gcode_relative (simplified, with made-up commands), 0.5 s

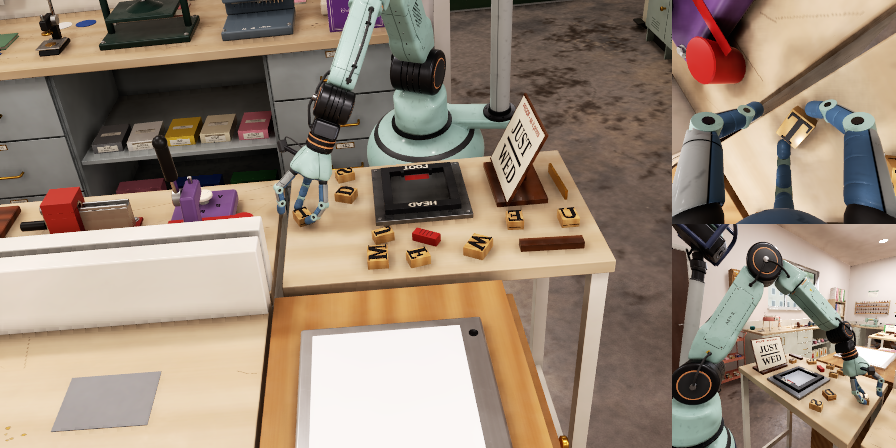R 482 -212 32, 26 -37 -89, -52 72 -46, 55, tips 0 -35 147, 31 18 147, -31 18 147. Base. Camera 1793 238 904, -80 -22 -55, -20 97 -10

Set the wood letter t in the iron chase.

G91 G1 X0.1 Y-0.1 Z-1.9 A0.0 B0.0 C0.0 S18.2
M100 (thumb) 0.0 10.4 -5.3
M100 (index) -14.4 -7.1 -6.9
M100 (middle) 14.3 -7.1 -6.9
